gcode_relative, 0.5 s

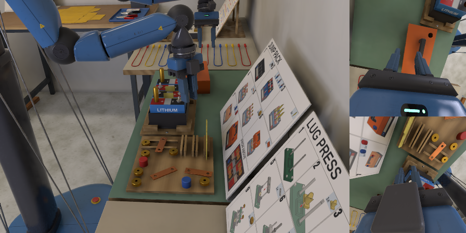R 547 -173 133, 8 -12 -99, -83 -56 0, 21. L 636 218 160, -2 -41 -91, -100 4 0, 40. Base. Camera 513 -1028 570, -1 86 -51, 100 -1 -4

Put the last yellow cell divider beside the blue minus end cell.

T1 G91 G1 X37.7 Y-82.3 Z-5.6 A0.2 B0.2 C-34.7 S20.9
